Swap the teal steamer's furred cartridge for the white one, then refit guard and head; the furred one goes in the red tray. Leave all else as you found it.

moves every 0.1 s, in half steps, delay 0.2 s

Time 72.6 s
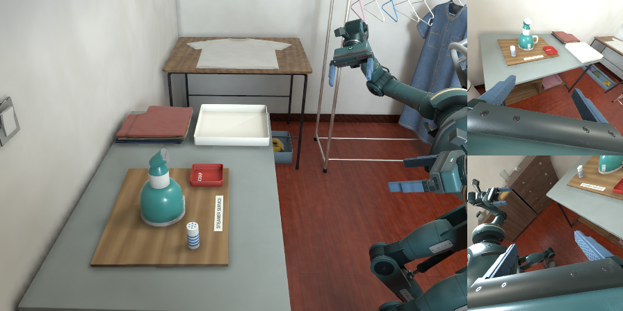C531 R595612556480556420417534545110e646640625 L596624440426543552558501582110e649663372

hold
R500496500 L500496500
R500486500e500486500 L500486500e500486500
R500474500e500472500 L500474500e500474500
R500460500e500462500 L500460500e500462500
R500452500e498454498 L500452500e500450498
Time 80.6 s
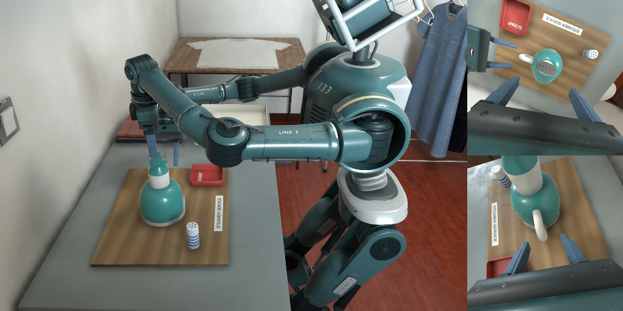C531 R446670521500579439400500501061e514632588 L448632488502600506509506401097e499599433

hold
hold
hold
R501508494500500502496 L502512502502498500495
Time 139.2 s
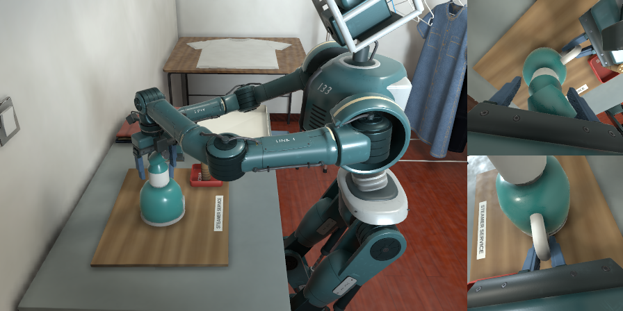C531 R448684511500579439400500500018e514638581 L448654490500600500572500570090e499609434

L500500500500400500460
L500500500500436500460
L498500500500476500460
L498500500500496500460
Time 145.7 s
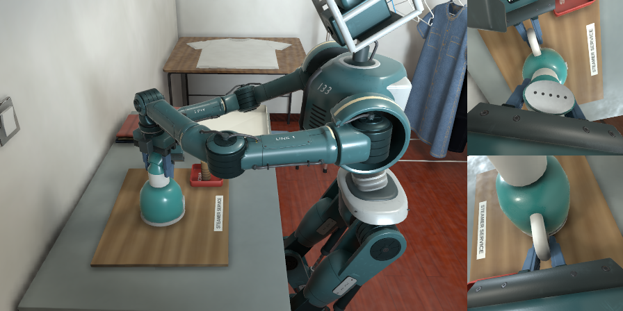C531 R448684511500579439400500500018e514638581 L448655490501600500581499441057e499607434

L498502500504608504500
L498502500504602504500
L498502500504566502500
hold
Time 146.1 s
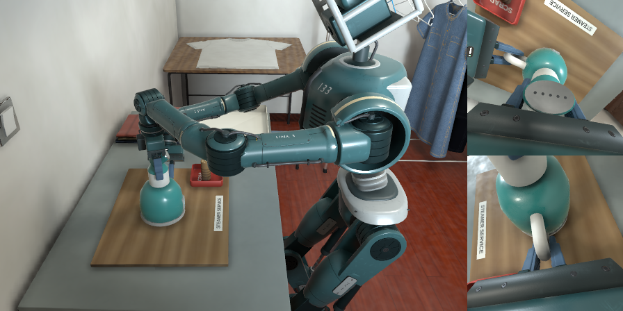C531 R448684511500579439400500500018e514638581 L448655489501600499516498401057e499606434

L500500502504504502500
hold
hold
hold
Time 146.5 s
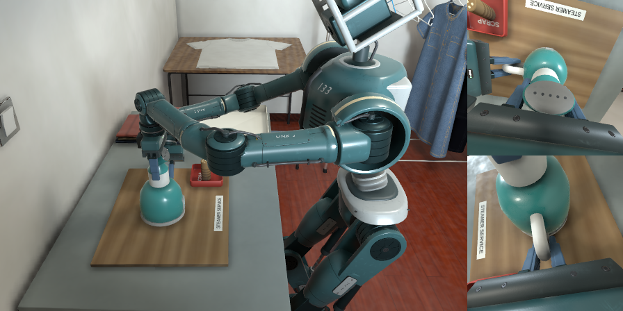C531 R448684511500579439400500500018e514638581 L448655489500600498496498400057e499606434

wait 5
L500500502504500500533
L500500502504498500500
hold
L500502500502496500500
L500502500502490500500
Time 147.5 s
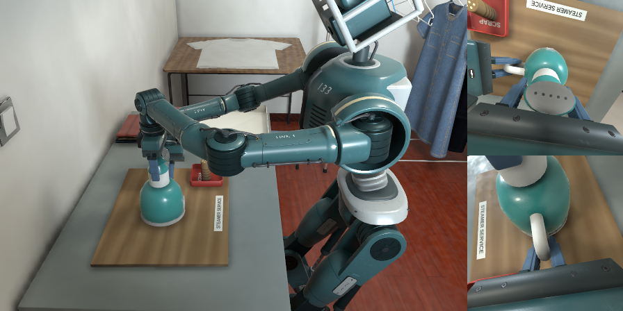C531 R448684511500579439400500500018e514638581 L449655490500600499496499400073e499606434

L500500500500454500500
L498500500500416500500
L498500500500396500500
L500500498500392498500e500510500
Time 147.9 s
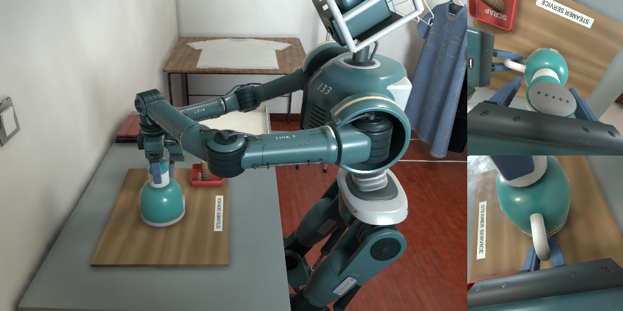C531 R448684511500579439400500500018e514638581 L449656490500600500519500402090e499607434

L500500498500392498500
L500500500500392498500
L500500500500392498500
L500500500498392498500
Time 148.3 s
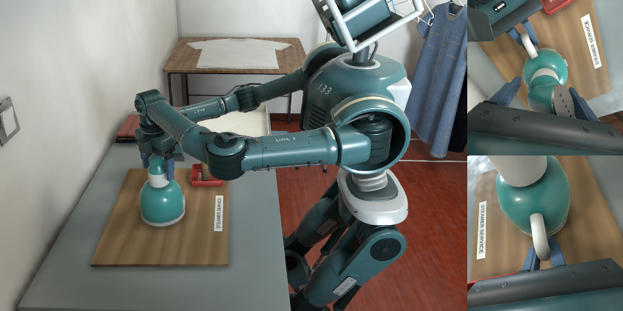C531 R448684511500579439400500500018e514638581 L448656490500600500583500444090e499608433

L500500500498392498500
L500500500500392500500
L500502500500392500500
L500500500500392498500
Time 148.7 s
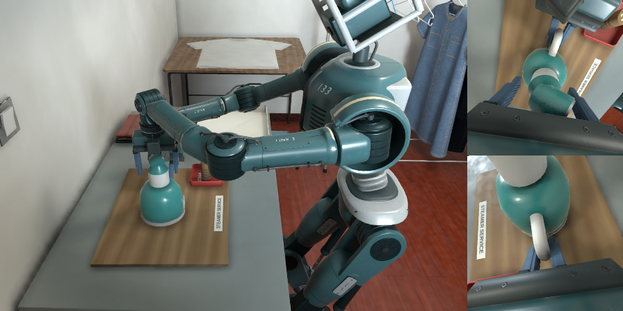C531 R448684511500579439400500500018e514638581 L448655490500600500598500519090e499609434

L500500500500392498500
L498500500498392498460e503512506
L498500500498394498460
L500500502500400498460
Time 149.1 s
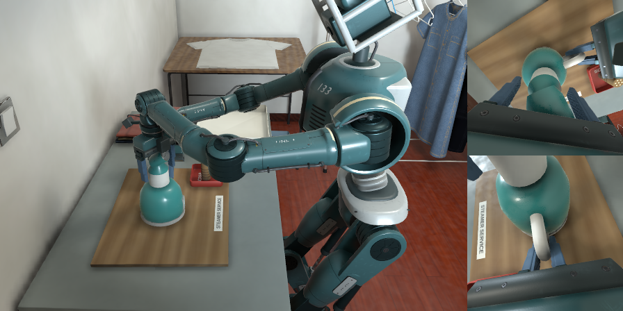C531 R448684511500579439400500500018e514638581 L449656490500600500556500583089e499609434

L500500500500436500460
L500500500500476500460
L500500502500496500460
L500500502500508500490
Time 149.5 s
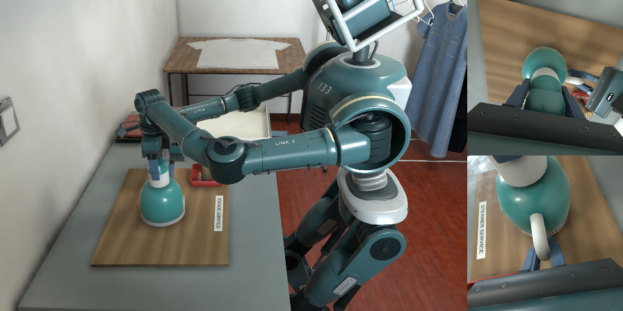C531 R448684511500579439400500500018e514638581 L448656490500600500502500600058e499611435

L500500502500544502490
L500502502500584502490
L500502502500604502500
L500502502500608502500
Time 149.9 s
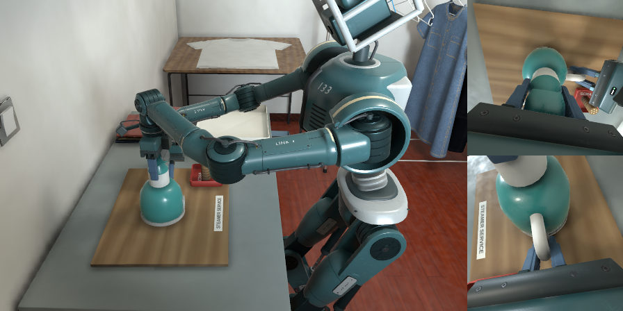C531 R448684511500579439400500500018e514638581 L448656490500600500522500597057e499611434

L500502502502608502500
L500502502502610502500
L500502502502610502500
L500502502502608502500
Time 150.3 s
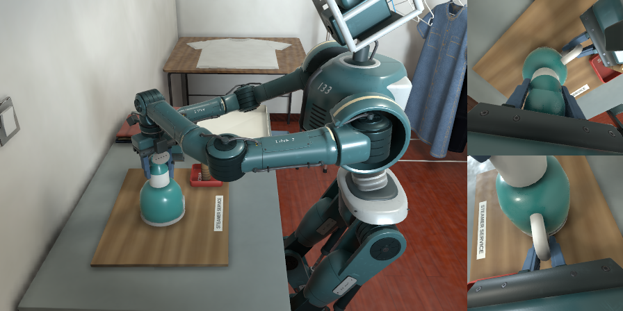C531 R448684511500579439400500500018e514638581 L448656490500600499585500553057e499610434

L500502502502608502500
L500502502504608502500
L500502502504608502500
L500502502504608502500
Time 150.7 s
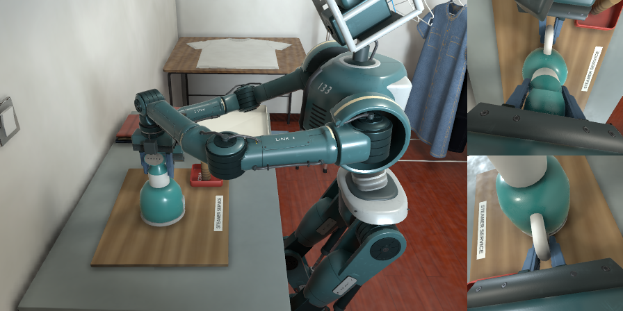C531 R448684511500579439400500500018e514638581 L448656490500600499597499477057e499608434

L500502502504608502500
L500502502504610502500
L500502502504610502500
L500502502504602502500
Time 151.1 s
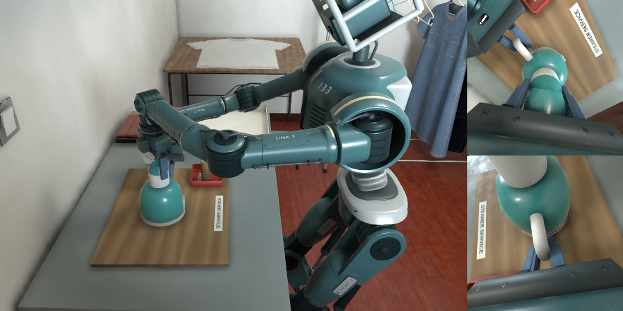C531 R448684511500579439400500500018e514638581 L448656490501600499553499415057e499607434

L500502502506564501500
hold
L500502502504504500500
hold
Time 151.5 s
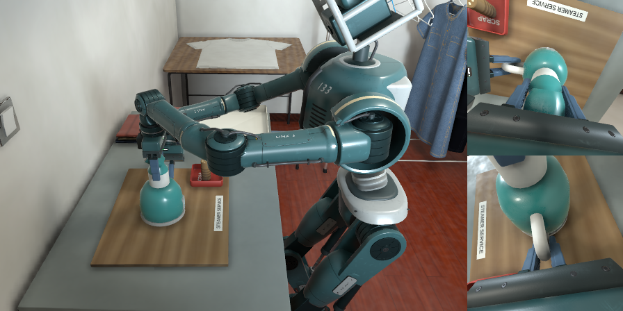C531 R448684511500579439400500500018e514638581 L448656489500600498498498400057e499606434

hold
hold
L500502502504498500533
hold
L500500500504498500500
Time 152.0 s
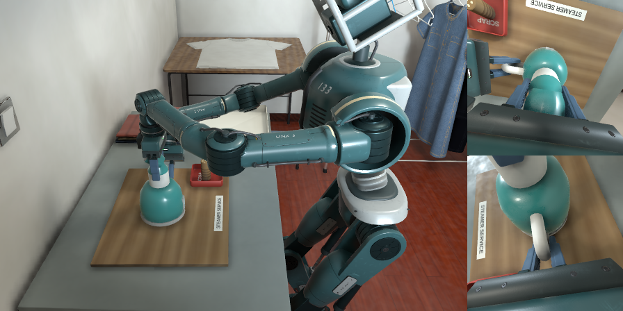C531 R448684511500579439400500500018e514638581 L448656489500600498497498400057e499606434

L500500498502496500500
L500500500502488500500
L498500500500454500500
L498500500500416500500
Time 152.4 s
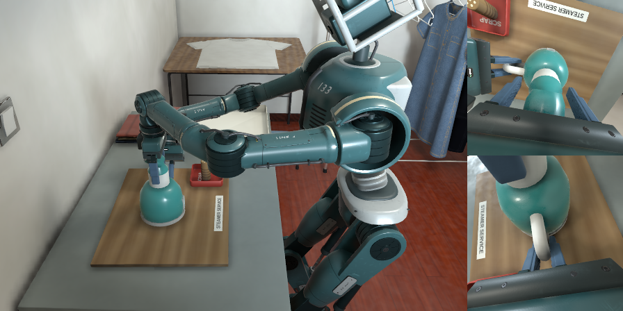C531 R448684511500579439400500500018e514638581 L449656490501600500499500400090e499607434

L500500500500398500500
L500500500500394498500
L500500498500392498500e500510500
L500500500500392498500
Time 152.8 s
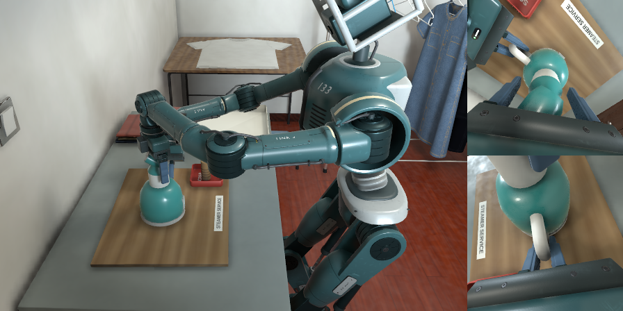C531 R448684511500579439400500500018e514638581 L449656490500600501555501417090e499607433

L500500500500392498500
L498500500498392498500
L500500500498392498500
L500500500498392500500
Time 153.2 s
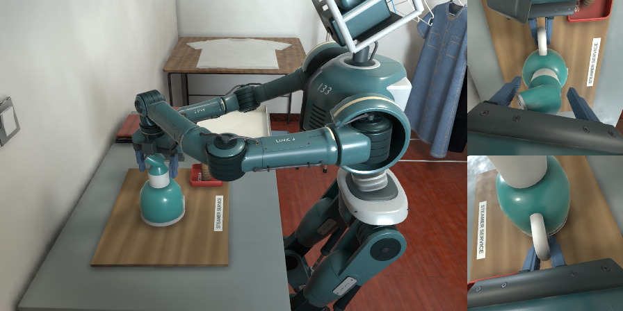C531 R448684511500579439400500500018e514638581 L448656490500600501598500480090e499609433

L500500500500394500500
L500500500500394498500
L500500500500392498500
L500500500500392500460
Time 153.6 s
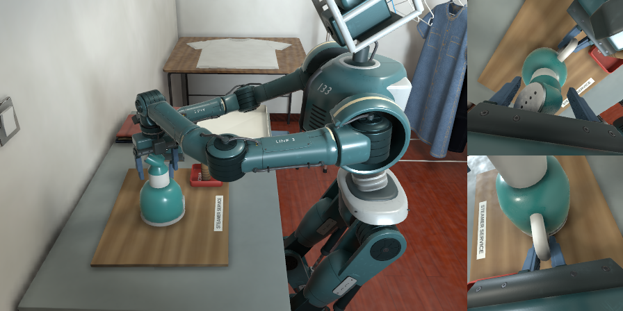C531 R448684511500579439400500500018e514638581 L448656490500600500584500555090e499609434

L500500500500392500460e500512502
L500502500500400498460
L500502500500436498460
L500500500500476500460
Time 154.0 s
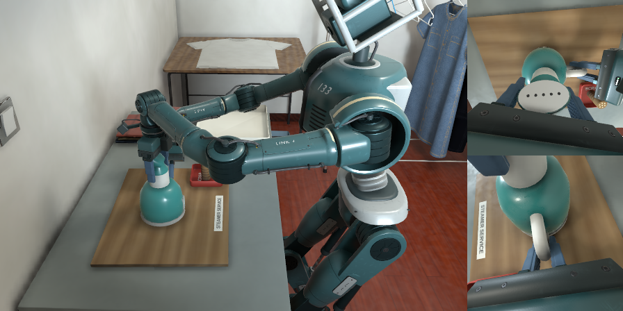C531 R448684511500579439400500500018e514638581 L449656490499600500521500598071e499611434

L500500500500496500460
L500500502500508500490
L500500502500544500490
L500500502500582500490
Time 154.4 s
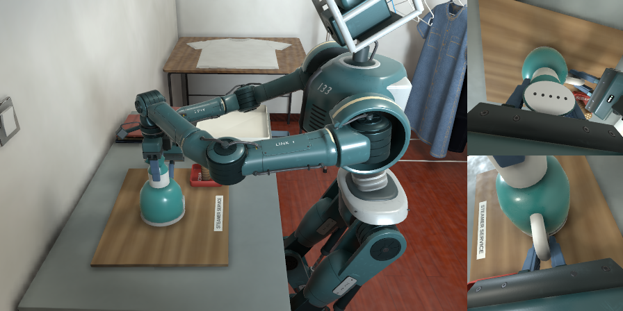C531 R448684511500579439400500500018e514638581 L449656490500600500502500600057e499612434

L500500502500602502500
L500500502500606502500
L500500502502606502500
L500500502502606502500
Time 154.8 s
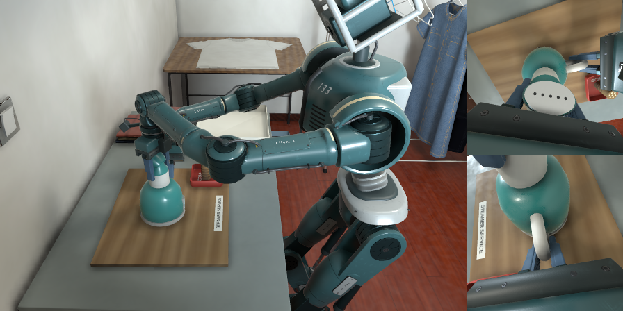C531 R448684511500579439400500500018e514638581 L448656489500600500556500583057e499611434

L500500502502606502500
L500500502502606502500
L500500502502606502500
L500500502502606502500
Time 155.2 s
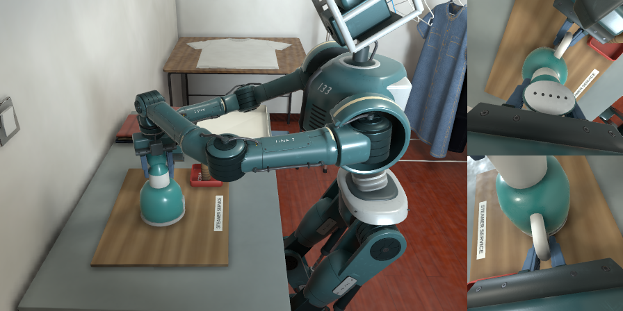C531 R448684511500579439400500500018e514638581 L448657489500600500598500520057e499609434

L500500502502606502500
L500500502502606502500
L500500502502606504500
L500500502504604504500
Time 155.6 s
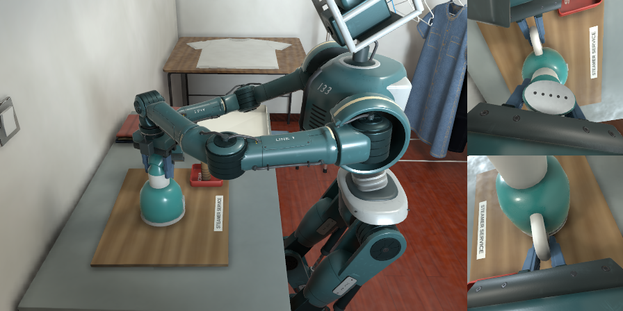C531 R448684511500579439400500500018e514638581 L448657489501600499584499446057e499608434

L500500502504592502500
L502500502504574502500
L502500502504556502500
L502500502504544502500
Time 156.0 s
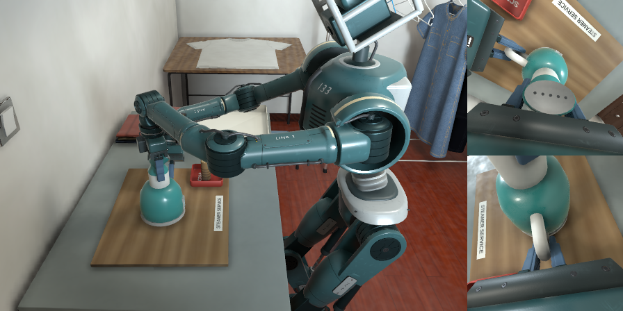C531 R448684511500579439400500500018e514638581 L448657489501600499530498405057e499607434

L502500502504536502500
L502500502504528500500
L502500502504516500500
hold
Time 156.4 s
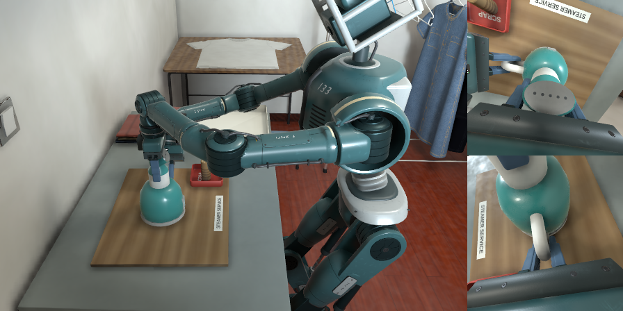C531 R448684511500579439400500500018e514638581 L448657489500600498501498400057e499607434

hold
L502500502504504500500
L502500502504506500500
hold
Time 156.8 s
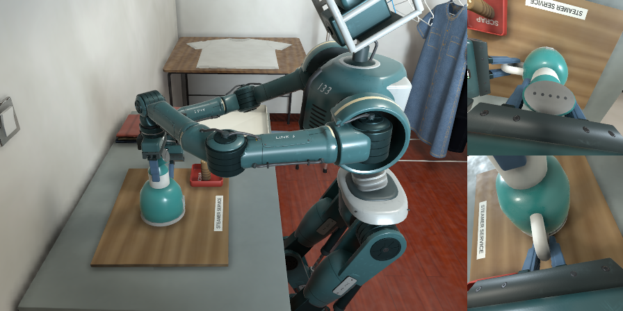C531 R448684511500579439400500500018e514638581 L448657490500600498496498400057e499607434

hold
L502500502504506500500
L502500502504508500500
hold
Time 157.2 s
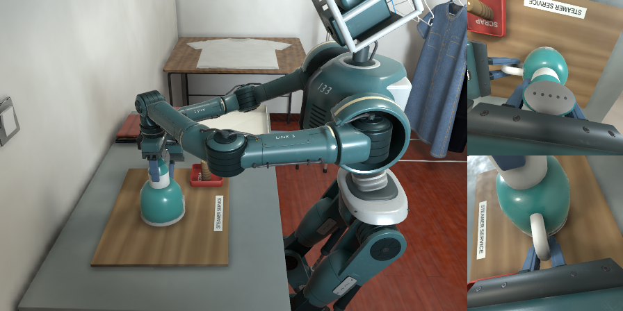C531 R448684511500579439400500500018e514638581 L448657490500600498494498400057e499607434

hold
R500502500500502500532 L502500502504504500533
R500500500
R500500500500500500500
R500498500
